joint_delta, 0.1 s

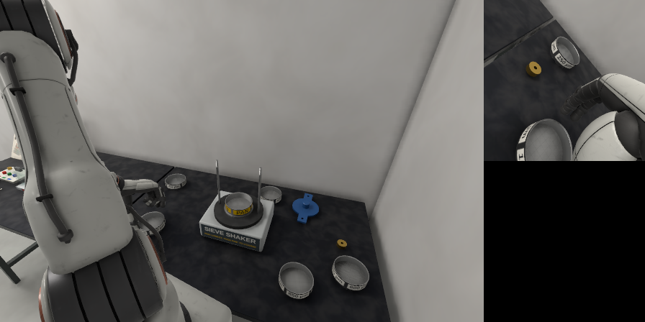R joints -64 32 121 -84 44 103, 392 384 67, 2 -22 -98, 99 15 -1, 114, tips 21 -1 177, 34 133 178, 9 134 178, -14 57 94, -30 56 85. Torso joints 583. Base. Camera -13 -227 671, 77 39 -50, 45 -89 0

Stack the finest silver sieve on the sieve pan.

R498530496468492546493t500507501i500498500m500496500r500501497l501500497 B500500500
